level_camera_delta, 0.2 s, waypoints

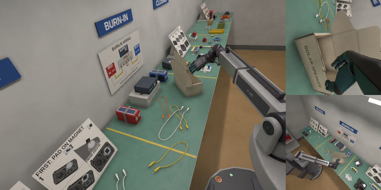R 332 646 1148, -25 82 51, -90 0 -43, 45, tips 15 18 122, 21 78 123, 4 78 122, -12 78 120, -28 80 106. Base. Camera 785, -9 58 81, 99 15 0

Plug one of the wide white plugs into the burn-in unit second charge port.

R500522500500499500501t500500500i500500500m500500500r500500500l500500500 B500500500
